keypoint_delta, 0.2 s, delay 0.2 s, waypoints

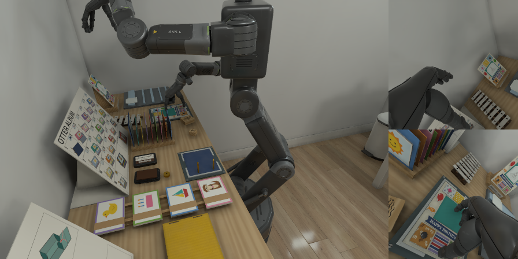R -134 584 1147, 8 99 7, -97 9 -24, 60, tips 15 -4 124, 15 98 125, 6 44 74, -9 40 66, -21 39 60. L -388 152 1042, -1 100 5, 99 2 -17, 96, tips 15 12 123, 21 -106 124, 4 -106 125, -13 -107 122, -28 -104 102. Base. Camera 1419, -3 54 84, 100 5 0

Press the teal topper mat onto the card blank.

R504511508513498491505502488t500500500i500501500m500500500r500500500l499500499 L500500499499501502499500502 B500500500
